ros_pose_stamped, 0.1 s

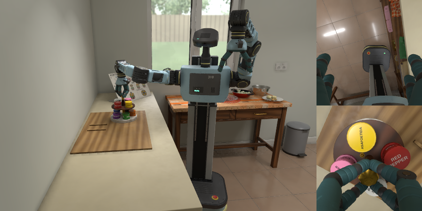R 66 -577 188, 0 0 -100, 78 -63 0, 0, tips 20 -4 129, 19 6 130, -19 8 129, -19 -9 130. L 498 114 454, 0 0 -100, 0 -100 0, 112, tips 19 66 131, 19 -66 131, -19 -66 131, -19 66 131. Base. Camera 1590 -65 605, -94 -16 -30, -16 99 0
right_pose: {position: {x: 0.0662, y: -0.5766, z: 0.1883}, orientation: {x: -0.902, y: -0.432, z: -0.001, w: 0.001}}
right_gripper: {position: 0.0000}
right_thumb: {thumb_x: 0.0199, thumb_y: -0.0042, thumb_z: 0.1291}
right_index: {index_x: 0.0186, index_y: 0.0060, index_z: 0.1303}
right_middle: {middle_x: -0.0186, middle_y: 0.0080, middle_z: 0.1295}
right_ring: {ring_x: -0.0186, ring_y: -0.0094, ring_z: 0.1296}
left_pose: {position: {x: 0.4982, y: 0.1145, z: 0.4539}, orientation: {x: -1.000, y: 0.000, z: 0.001, w: 0.001}}
left_gripper: {position: 0.1117}
left_thumb: {thumb_x: 0.0186, thumb_y: 0.0661, thumb_z: 0.1310}
left_index: {index_x: 0.0186, index_y: -0.0661, index_z: 0.1310}
left_middle: {middle_x: -0.0186, middle_y: -0.0661, middle_z: 0.1310}
left_ring: {ring_x: -0.0186, ring_y: 0.0661, ring_z: 0.1310}
base: {forward: 0.0000, left: 0.0000, turn_left: 0.000}

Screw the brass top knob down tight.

right_pose: {position: {x: 0.0659, y: -0.5772, z: 0.1885}, orientation: {x: -0.990, y: -0.141, z: -0.001, w: 0.002}}
right_thumb: {thumb_x: 0.0184, thumb_y: 0.0140, thumb_z: 0.1183}
right_index: {index_x: 0.0186, index_y: -0.0239, index_z: 0.1093}
right_middle: {middle_x: -0.0186, middle_y: -0.0193, middle_z: 0.1112}
right_ring: {ring_x: -0.0186, ring_y: 0.0191, ring_z: 0.1111}
left_pose: {position: {x: 0.4983, y: 0.1141, z: 0.4538}, orientation: {x: -1.000, y: 0.000, z: 0.001, w: 0.001}}
base: {forward: -0.0002, left: 0.0000, turn_left: 0.000}
